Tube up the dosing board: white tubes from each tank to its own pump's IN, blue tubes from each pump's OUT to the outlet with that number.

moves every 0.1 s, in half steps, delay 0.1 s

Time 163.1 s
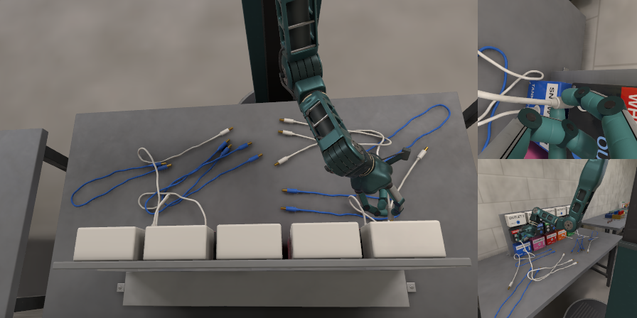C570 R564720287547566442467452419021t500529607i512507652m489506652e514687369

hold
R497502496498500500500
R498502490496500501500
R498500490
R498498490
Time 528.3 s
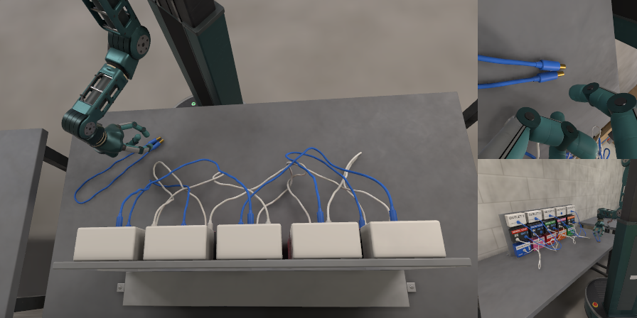C570 R392747351559578523572437528035t500529606i521512653m480512653e401685401

R486530531500480500500
R491530520500486500500
R496528507
R500526500
R501524498
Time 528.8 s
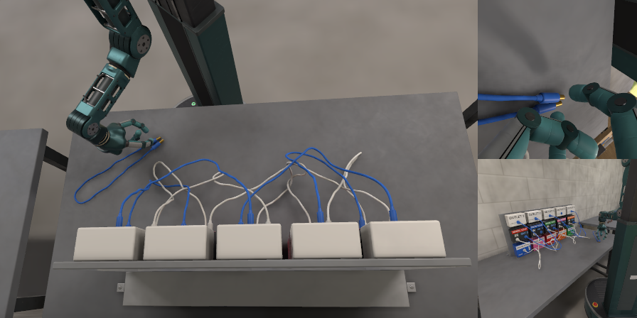C570 R389755357556577531567436537035t500529606i521512653m480512653e401685401

R504518493
R507512489
R507510489
R504512491m499500500
hold
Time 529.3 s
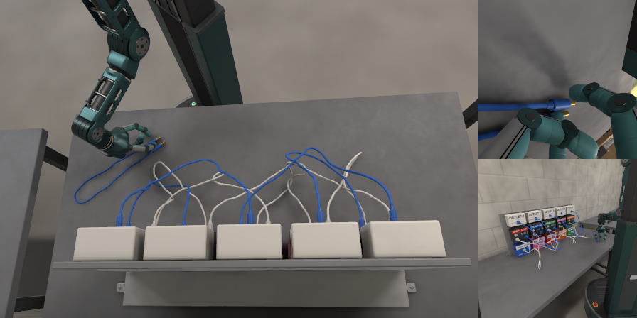C570 R390759356556577531567436537034t500529606i521512653m480512653e400685400

hold
R500500500
hold
Ri491495500m508495500
Ri481489494m518489494
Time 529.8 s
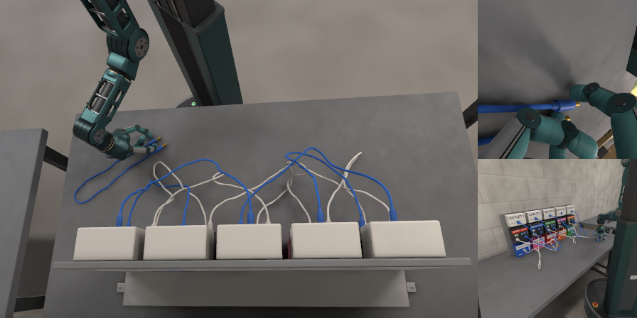C570 R391760355556577531568436537034t500529606i521512653m480512653e400685399

Ri481489493m519489493
Ri478488488m521488489
Ri477487485m521488487
Ri477487484m522487486
hold
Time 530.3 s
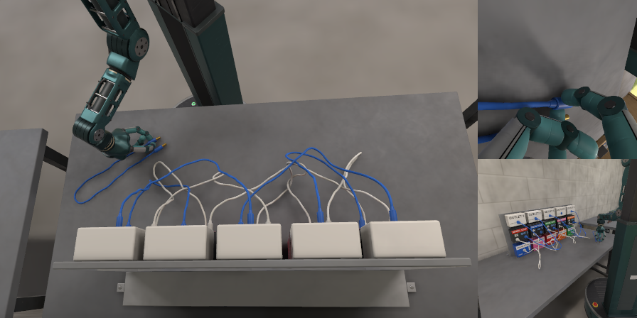C570 R391759355556577531567436537021t500529606i512507652m488507652e400685399

hold
hold
hold
R498488499
R498470499
R500444500
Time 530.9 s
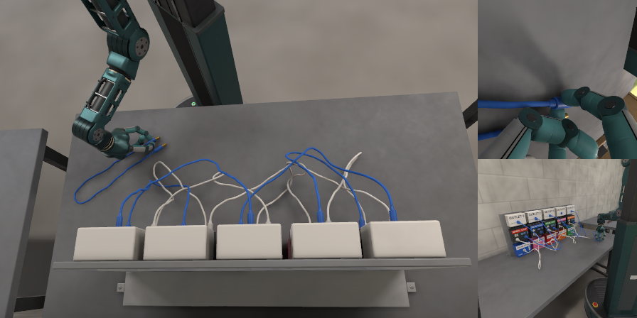C570 R390757355556577531568436537021t500529606i512507652m489506652e401685400

R502430501
R502432501
R500448500
R498470499
hold
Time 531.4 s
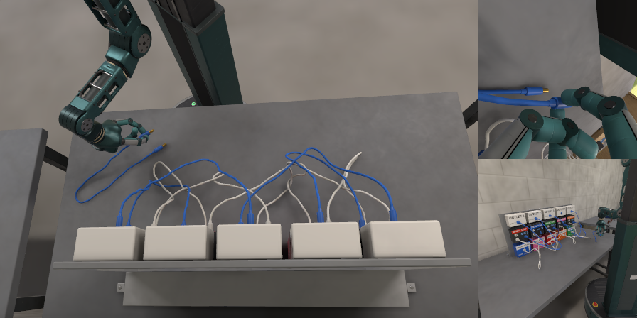C570 R391743355556577531568436537021t500529606i512507652m489506652e402685402

hold
hold
R513486481496514493500
R527470461489528487500
R536450441483542479500
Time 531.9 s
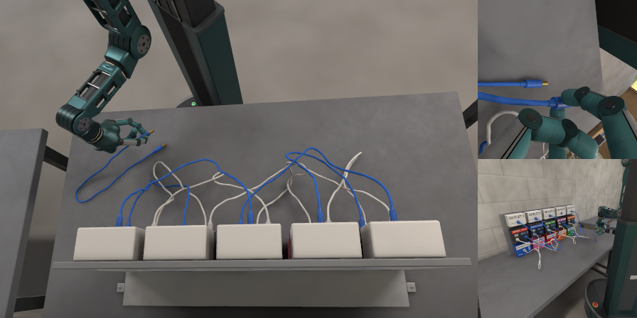C570 R393740351562575523568434533021t500529606i512507652m489506652e401685401

R543434431480550472500
R544418427481550468500
R546408427482544466500
R550400435482534466500
R556398444483520471500
